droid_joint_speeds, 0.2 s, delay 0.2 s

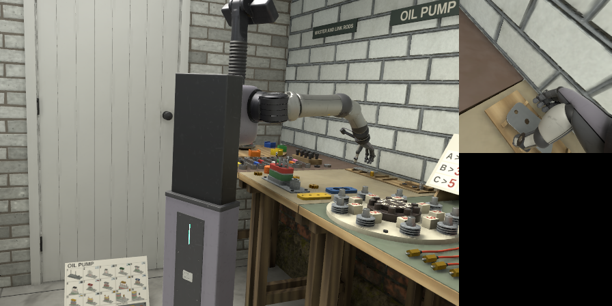R joints 98 32 50 49 -76 -33 44, 707 -261 906, 7 20 -98, 94 -35 0, 64, tips 12 1 104, 18 77 106, 3 78 105, -11 77 103. Torso joints 776. Base. Camera -1111 -886 1203, 78 60 -16, 62 -78 6

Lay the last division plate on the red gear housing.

[0.00, -0.01, 0.00, -0.01, 0.01, 0.00, -0.01, 0.20, 0.000, 0.000, 0.000, 0.000, 0.000, 0.000, 0.000, 0.000, 0.000, 0.000, 0.000, 0.000, 0.000, 0.000, 0.000, 0.00]
